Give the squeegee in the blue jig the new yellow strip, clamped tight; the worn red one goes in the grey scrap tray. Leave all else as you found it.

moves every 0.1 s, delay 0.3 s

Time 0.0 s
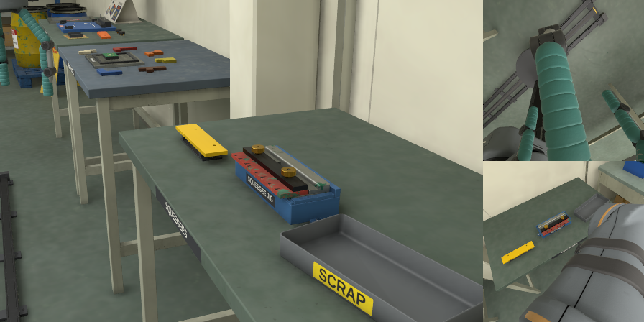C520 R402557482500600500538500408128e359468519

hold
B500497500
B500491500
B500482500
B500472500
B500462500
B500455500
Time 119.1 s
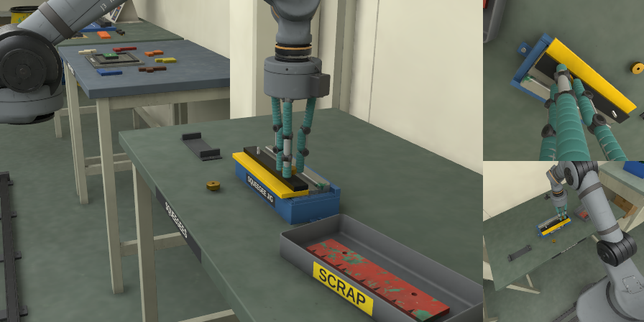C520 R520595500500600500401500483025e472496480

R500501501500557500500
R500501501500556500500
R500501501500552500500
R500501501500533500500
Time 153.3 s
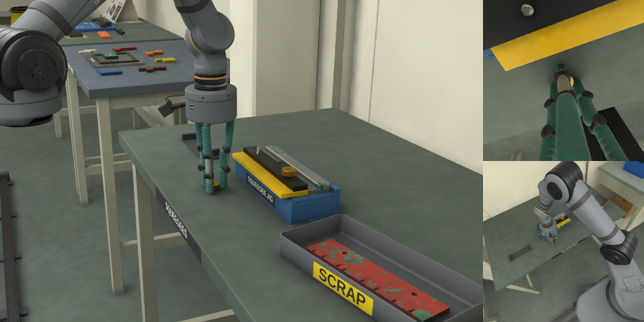C520 R484612524500600500572500431026e457494496

hold
R500495500
R500489500500497500500
R500479500500481500500
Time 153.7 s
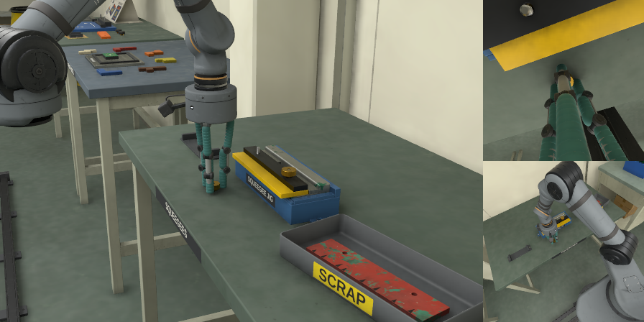C520 R484612523500600500572500431025e457494496

R500471500499464500500
R502465501499452500500
R504465502499447501500
R509470505499444501500
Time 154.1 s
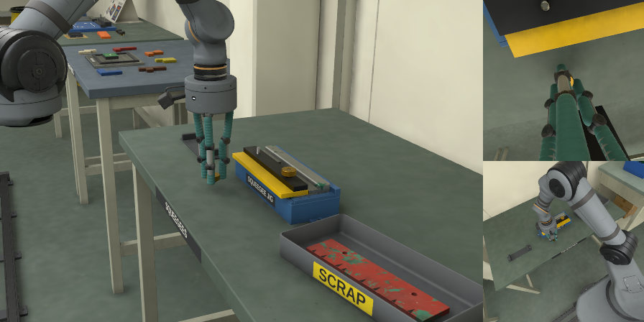C520 R484608523501600501580500439025e456491494

R514476508500444500500
R521484512500444500500
R527491515500444500500
R531498517500444500500
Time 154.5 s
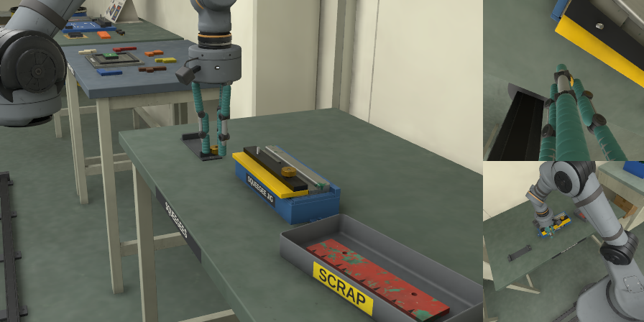C520 R486593524500600500599500511025e452486490

R533501518500447499500
R527501515500457499500
R519501511500469499500
R510500506501484499500
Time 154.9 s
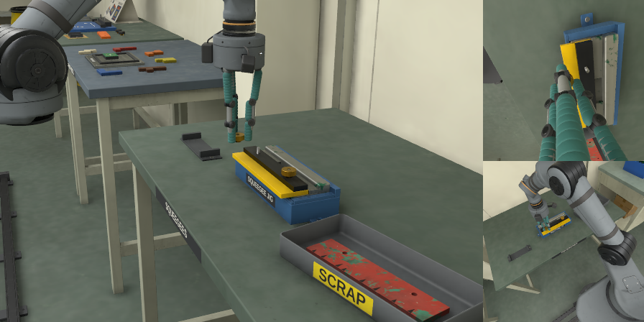C520 R496588530499600500559501580025e458491494

R504500502501495499500
hold
hold
hold
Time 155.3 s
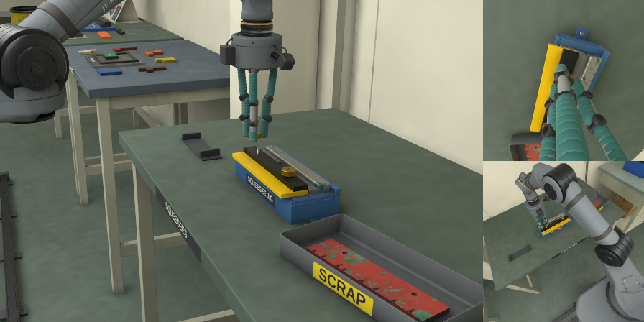C520 R505589535499600500516500599025e463498498

R501500499
R502501497
R503502496
R503503496
R503502497
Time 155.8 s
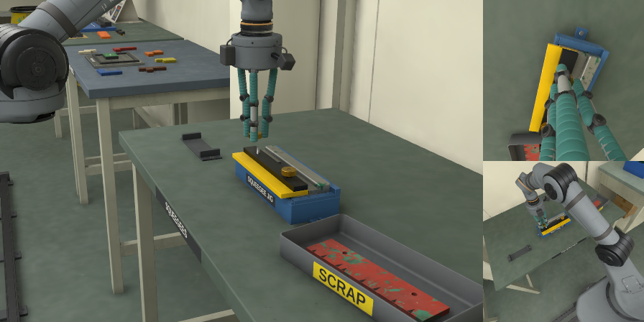C520 R505589535500600500516500599025e463497498

R502502497
R502503498
R501505499
R500506500
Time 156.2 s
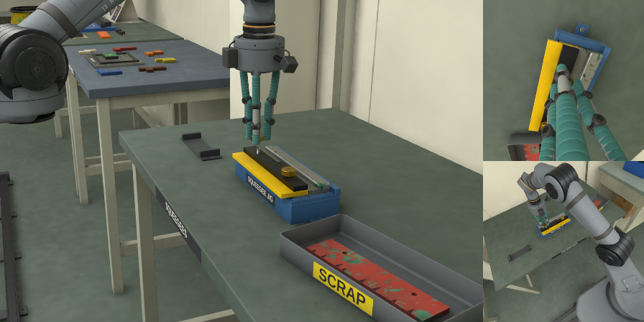C520 R506590533500600500516500599025e464498497

R499506500
R500505500
R500505500
R500505500
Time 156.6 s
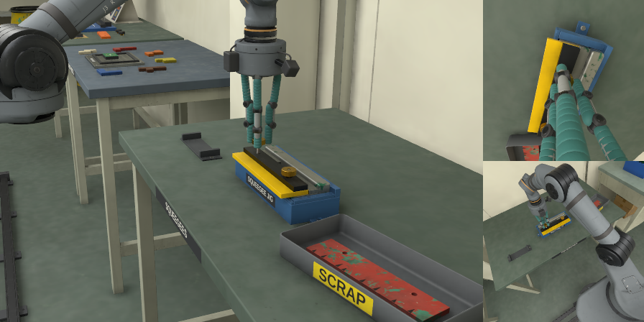C520 R507592533500600500516500599025e465499497

R500505500
R500503500
hold
hold
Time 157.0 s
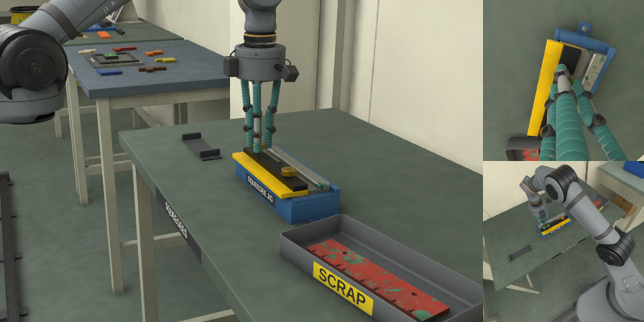C520 R507594533500600500516500599025e465500497

R500501500500507500500
R500501500500518500500
R500501500500534500500
R500501500500548500500
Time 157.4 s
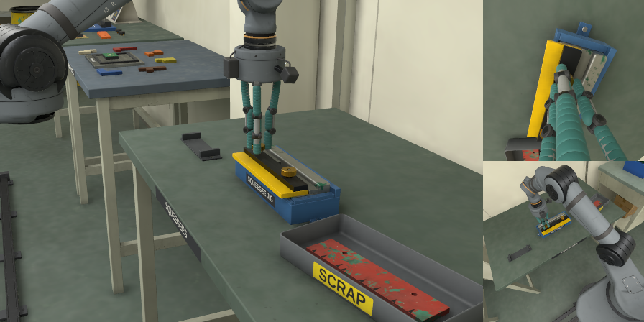C520 R507595533500600500517500599025e465500497

R500501500500555500500
R500501500500556500500
R500501500500556500500
R501501500500557500500e500501499
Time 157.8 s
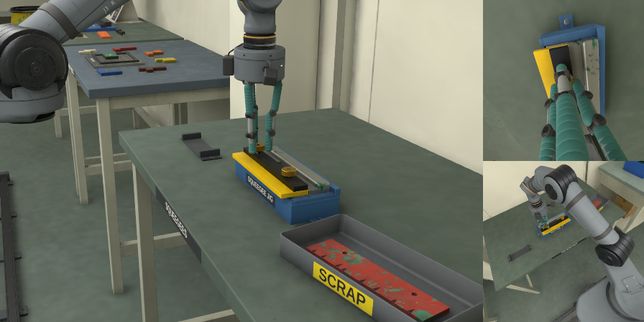C520 R507595533500600500567500574025e465499498

R501501500500557500500
R501501500500556500500
R501501500500556500500
R501501500500554500500
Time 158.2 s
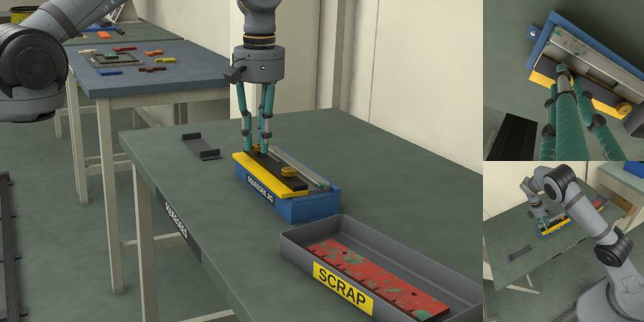C520 R507595533500600500600500500025e465499498

R501501500500541500500
R501501499500527500500
R501501499500520500500
R501501499500519500500
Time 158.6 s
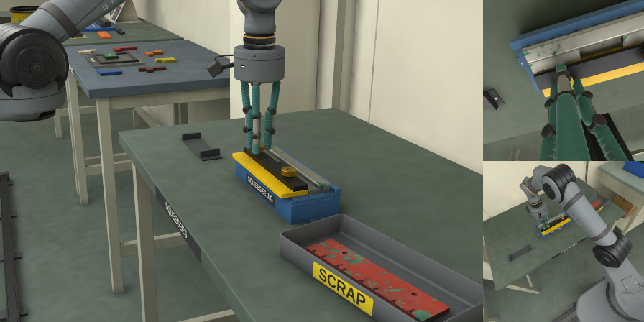C520 R507595533500600500575500434025e465498499

R501501499500519500500
R501501499500521500500
R501501499500534500500
R501501499500548500500
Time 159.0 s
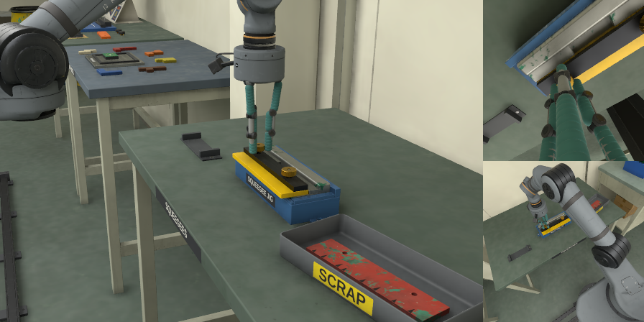C520 R507595533500600500545500411025e464498500

R501501499500554500500
R501501499500556500500
R500501499500556500500
R500501499500557500500
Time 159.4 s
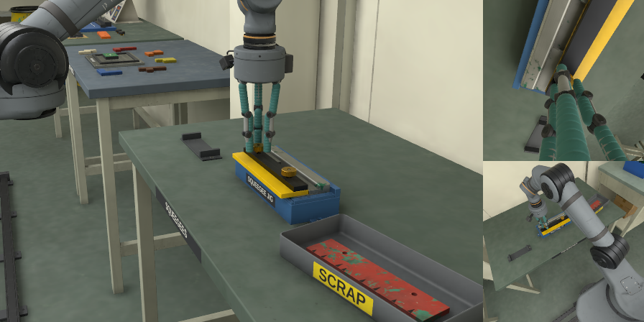C520 R507595533500600500490500401025e464498500

R500501499500556500500
R500501499500556500500
R500501499500557500500
R500501499500557500500
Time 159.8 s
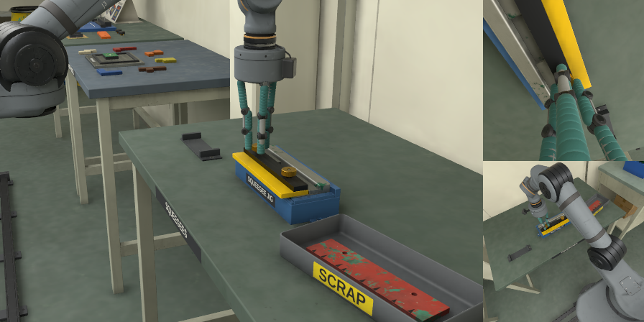C520 R507595533500600500420500440025e464497502

R500501499500556500500e500500501
R500501499500556500500
R500501499500557500500
R500501500500553500500
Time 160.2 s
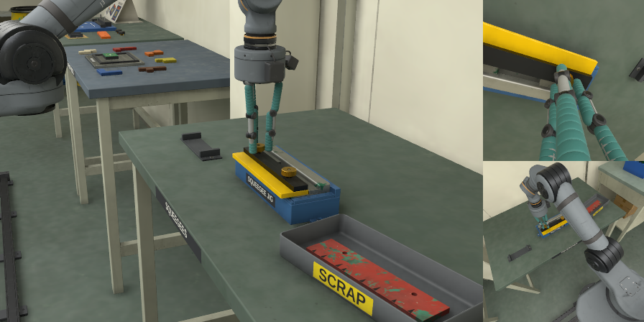C520 R507595533500600500400500509025e463496503

R500501500500533500500
R500501500500512500500
hold
hold
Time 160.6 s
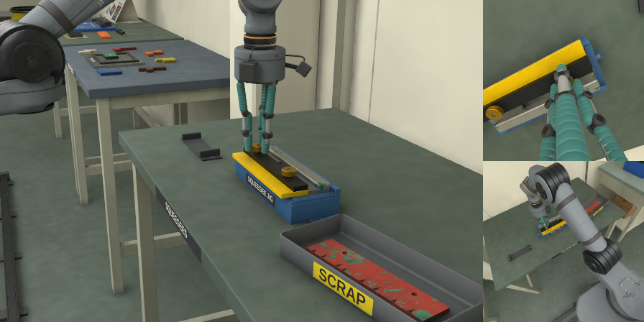C520 R507595533500600500444500583025e463496504

R500501500500492500510
R500501500500482500508
R500501500500467500500
R500500501500454500500
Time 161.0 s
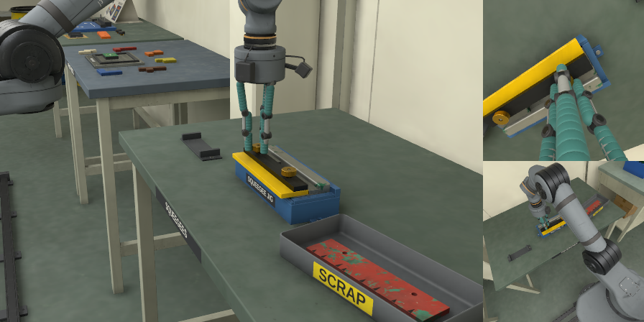C520 R507595533500600500447500585025e463496504

R500500501500448500500
R500500500500447500500
R500500500500447500500
R500499500500448500500
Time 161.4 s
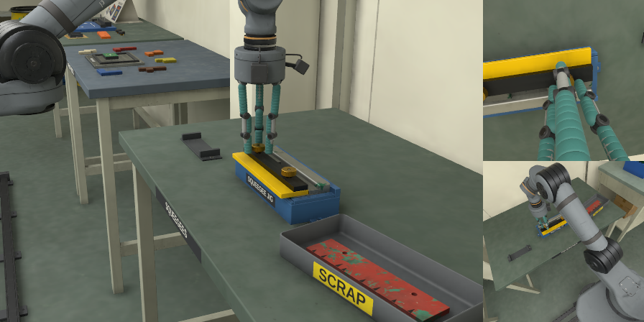C520 R507595533500600500411500545033e463496504

R500500500500448500500
R500500500500447500500
R500500500500447500500
R500499500500447500500
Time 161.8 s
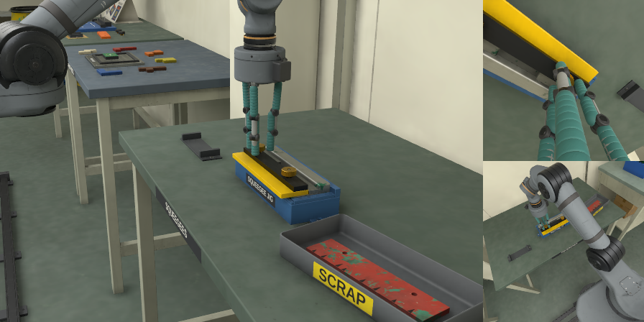C520 R507595533500600500402500479033e463497503

R500500500500448500500
R500500500500448501500
R500500500500447501500
R500500500500447500500
